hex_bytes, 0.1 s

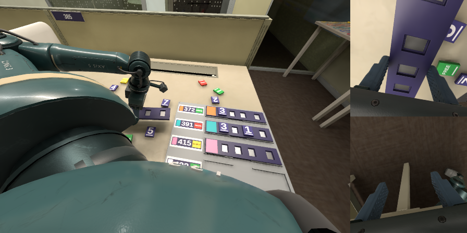R 570 350 110, 1 100 0, -18 0 -98, 72. L -154 384 356, -24 97 1, -3 0 -100, 63. Base. Head 42 49. Camera 461, 0 76 65, 100 0 0

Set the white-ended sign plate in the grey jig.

80080080080080080059492D7EA7B8800800800854800800800800800
